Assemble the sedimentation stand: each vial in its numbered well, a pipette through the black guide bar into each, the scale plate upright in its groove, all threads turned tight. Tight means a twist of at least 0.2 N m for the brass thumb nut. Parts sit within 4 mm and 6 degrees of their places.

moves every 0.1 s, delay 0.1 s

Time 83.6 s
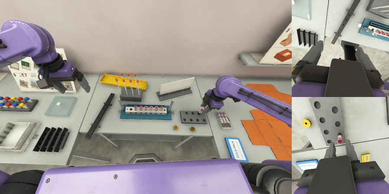C556 R584644328500600500503500600031e630575259 L422594324500600500600500505094e372544257 E497556

R500511500
R500517500
R500520500
R500516500
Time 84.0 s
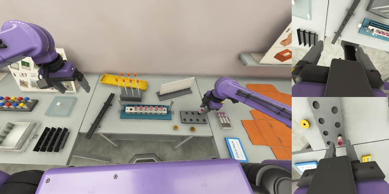C556 R584648328500600500503500600031e630575260 L422594324500600500600500505094e372544257 E497556

R500511500
hold
hold
hold
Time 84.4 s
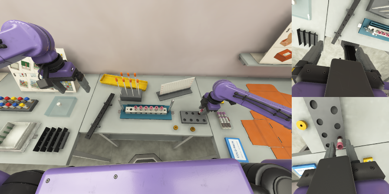C556 R584651328500600500503500600031e629576261 L422594324500600500600500505094e372544257 E497556

R500500500500500500482
hold
hold
hold
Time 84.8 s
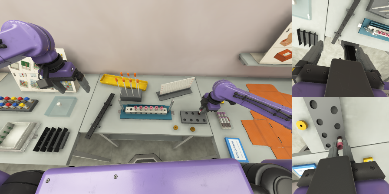C556 R584651328500600500503500600017e629576261 L422594324500600500600500505094e372544257 E497556

R500499500
R500493500500500500495
R499486500
R492474502
R482465505
R465463510
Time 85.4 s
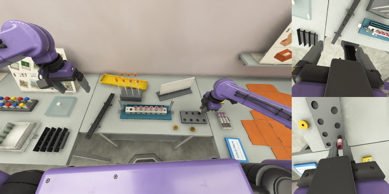C556 R583646328500600500503500600017e629575261 L422594324500600500600500505094e372544257 E497556

R450466515
R438473518e481492554
R431478520
R428481521
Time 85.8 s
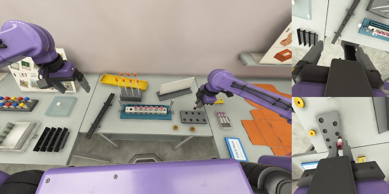C556 R571637332500600500503500600016e626572270 L422594324500600500600500505094e372544257 E497556

R428483520
R428483519
R427483517e454485553
R426483514e451487549
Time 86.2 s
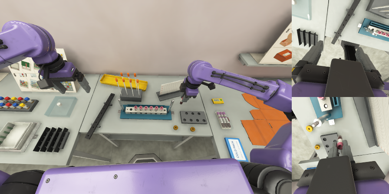C556 R546631339500600500503500600016e612568293 L422594324500600500600500505094e372544257 E497556

R425483509e449488544
R425483502e446486539
R425483496e444484534
R425484491e444485529
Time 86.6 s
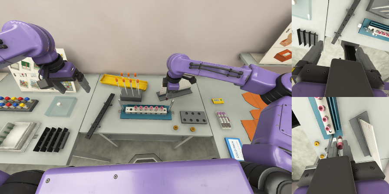C556 R524626342500600500503500600016e596563306 L422594324500600500600500505094e372544257 E497556

R426486487e442486525
R426490485e441489521
R426495485e438493518
R427506485e436500515
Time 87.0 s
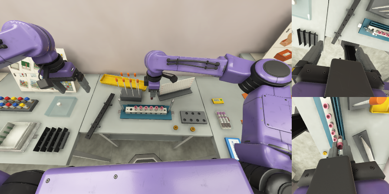C556 R501622338500600500503500600016e578559313 L422594324500600500600500505094e372544257 E497556

R430517486e437507512
R441531487e444516509
R454542490e456522506
R471545494e471526504
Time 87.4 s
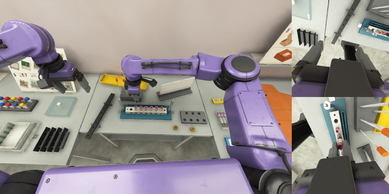C556 R480627334501600500503500600016e560563316 L422594324500600500600500505094e372544257 E497556

R484542497e482526503
R494533499
R499524500
R500514500
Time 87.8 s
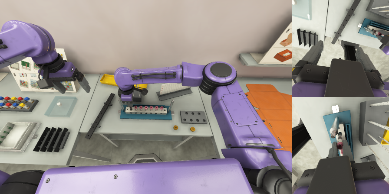C556 R474639333500600500503500600016e555569317 L422594324500600500600500505094e372544257 E497556

hold
hold
hold
hold
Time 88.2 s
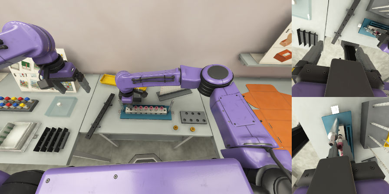C556 R474642333500600500503500600016e555570317 L422594324500600500600500505094e372544257 E497556

hold
R501501500
R501502500
R501505500
R501506500
R501507500
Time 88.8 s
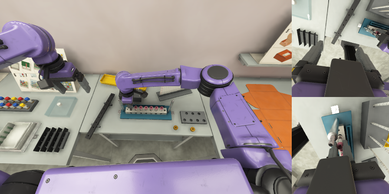C556 R474643333500600500503500600016e555571317 L422594324500600500600500505094e372544257 E497556

R500508500
R500508500
R500508500
R500508500
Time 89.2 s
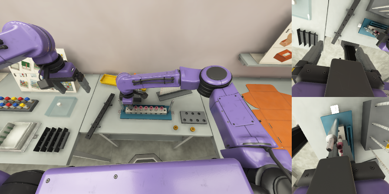C556 R474645333500600500503500600016e555572317 L422594324500600500600500505094e372544257 E497556

R500508500
R500508500
R500508500
R500508500
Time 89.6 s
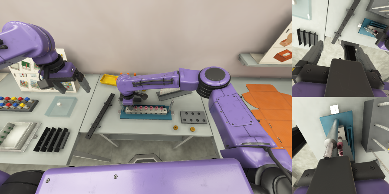C556 R474648333500600500503500600016e555573317 L422594324500600500600500505094e372544257 E497556

R500507499
R500505499
hold
hold
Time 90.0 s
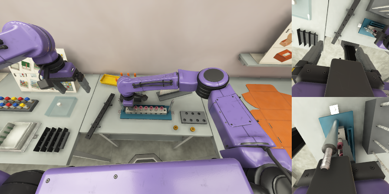C556 R474650333500600500503500600016e554574317 L422594324500600500600500505094e372544257 E497556

R500501500500500500511
hold
hold
hold
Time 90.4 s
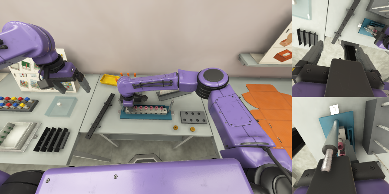C556 R474650333500600500503500600027e554574317 L422594324500600500600500505094e372544257 E497556

R501499500
R501493500e501500501
R501485500e503495500
R505470503500498500500e507486500
R512458506500495500500e513479500
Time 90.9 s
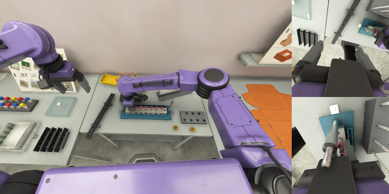C556 R474647333500600500503500600027e555573317 L422594324500600500600500505094e372544257 E497556

R525451513500493500500e527475498
R539451519500493500504e536477497
R550457526500493500500e543482495
R558462530500494499500e548486492
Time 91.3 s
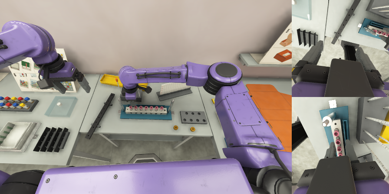C556 R482633337500600501496499600031e565565317 L422594324500600500600500505094e372544257 E497556

R562469532499494499500e548491490
R564473533499494499500e547494488
R565475534499494500500e544496487
R566476534500494500500e543497485
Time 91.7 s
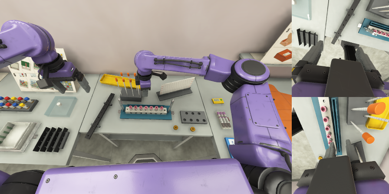C556 R500623346500600500490500599031e579563313 L422594324500600500600500505094e372544257 E497556

R566477534500494500500e538497485
R566477534500494499500e533497485
R565477534500494499500e528497486
R565477534500494499500e525498486
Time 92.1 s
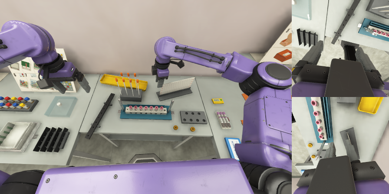C556 R520616357500600500483500599031e591562309 L422594324500600500600500505094e372544257 E497556

R564479533500494500500e522501488
R563483532500494500500e518502490
R556492528500494500500e514504492
R546504523500494499500e510509495
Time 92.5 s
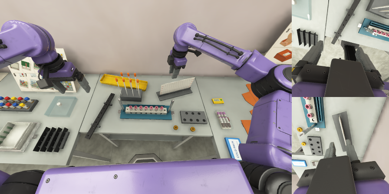C556 R540610368499600500477500597031e597563305 L422594324500600500600500505094e372544257 E497556

R531513516501495499500
R517518509501496499500
R508516504
hold
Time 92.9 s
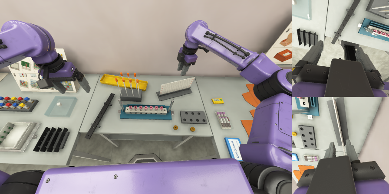C556 R550613372500600500471500596031e599566305 L422594324500600500600500505094e372544257 E497556

R501505500
hold
hold
hold
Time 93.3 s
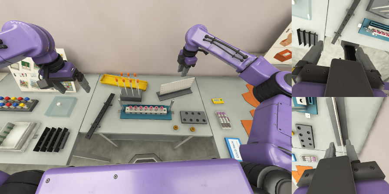C556 R550615373500600500471500596031e599566305 L422594324500600500600500505094e372544257 E497556

hold
R500505500 L502505502500503500460
R500512500 L504511504500506500460
R500523500 L506524507500510500467
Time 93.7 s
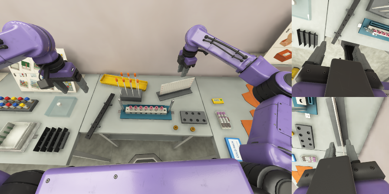C556 R550616373500600500471500596031e599567305 L422595324500600500600500503054e372544257 E497556

R500532500 L507537509500514500500
R500538500 L508552509500516500500
R500540500e501519501 L507561507500516500500e498520517
R500536500 L505566505500515500500e497523516
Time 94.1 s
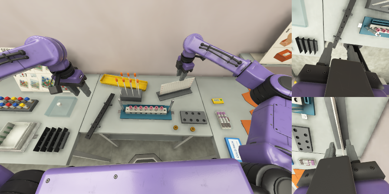C556 R550627373500600500471500596031e599571305 L424608327500600500599500488044e372547262 E497556

R499529500 L503566503500514500500
R499519500 L502560501500511500500
R499511500 L501552500501509500500
L501541500501506500500
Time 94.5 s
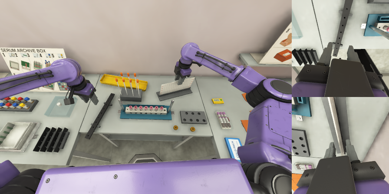C556 R550634373500600500471500596031e599575305 L425627328500600499597500475044e372553267 E497556

L500530500501504500500
L500518499
hold
hold
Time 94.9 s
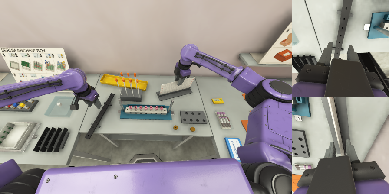C556 R550635373500600500471500596031e599575305 L425635328500600500596500472044e372555268 E497556

R500500499500500500468 L500501500
hold
L500501500
hold
